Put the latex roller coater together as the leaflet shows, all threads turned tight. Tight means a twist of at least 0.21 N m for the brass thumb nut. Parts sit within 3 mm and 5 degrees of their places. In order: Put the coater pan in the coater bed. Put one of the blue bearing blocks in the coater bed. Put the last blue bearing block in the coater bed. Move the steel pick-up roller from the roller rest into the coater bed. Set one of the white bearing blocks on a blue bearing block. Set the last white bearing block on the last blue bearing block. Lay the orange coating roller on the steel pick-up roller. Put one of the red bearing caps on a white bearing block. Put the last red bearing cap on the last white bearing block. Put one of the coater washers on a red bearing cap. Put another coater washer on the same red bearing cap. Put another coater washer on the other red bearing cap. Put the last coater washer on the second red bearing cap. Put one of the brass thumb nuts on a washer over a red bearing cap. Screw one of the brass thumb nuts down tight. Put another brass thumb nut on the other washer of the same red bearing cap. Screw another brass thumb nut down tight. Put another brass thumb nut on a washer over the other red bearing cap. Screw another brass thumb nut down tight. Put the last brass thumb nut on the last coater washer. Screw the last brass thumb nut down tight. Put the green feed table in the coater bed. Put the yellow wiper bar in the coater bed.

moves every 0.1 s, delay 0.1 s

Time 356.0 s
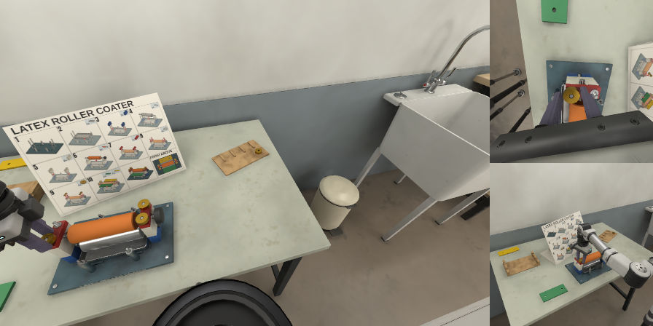C546 R386610300500600499449501586035e413564216 E485545

R500494500
R500486500500501500500
R502474501e502482502
R506467505500500500503e504468505
R520473517e502469512
R534485529
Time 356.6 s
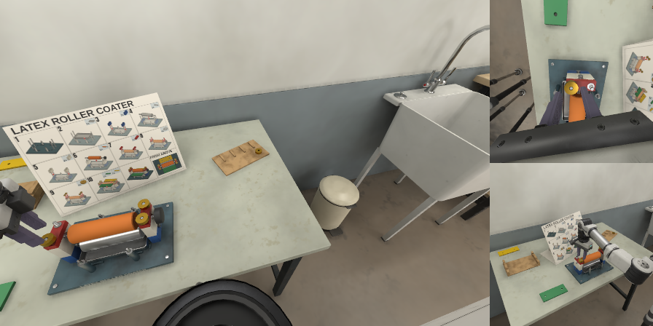C546 R388599301500600499449501586035e414554218 E485545

R543499537
R545506538500499500500
R546510538
R545511538501499500500
R545512538501499499500
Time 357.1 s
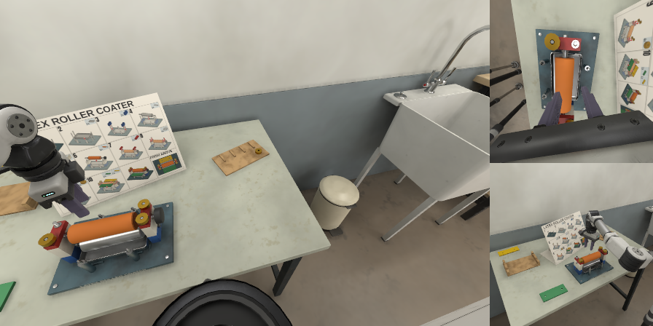C546 R409600319499600499448501586038e410551232 E485545

R545512537
R545511538
R545511538
R544511538500499500500
R544511537
